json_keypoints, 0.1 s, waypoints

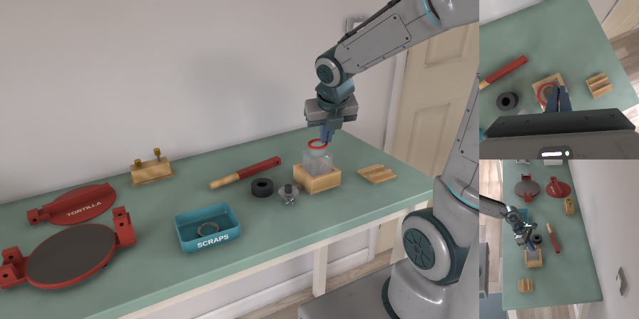R 427 -21 133, 39 -20 -90, -34 -94 6, 3. Camera -192 439 494, 83 -30 -48, -38 -92 -8
{"arm": {"points": [380.4, 3.1, 241.1, 430.7, -9.7, 132.3, 422.8, -31.4, 133.7]}}

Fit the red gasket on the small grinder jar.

{"arm": {"points": [378.5, -3.6, 238.8, 429.8, -12.7, 130.3, 423.0, -31.6, 130.5]}}
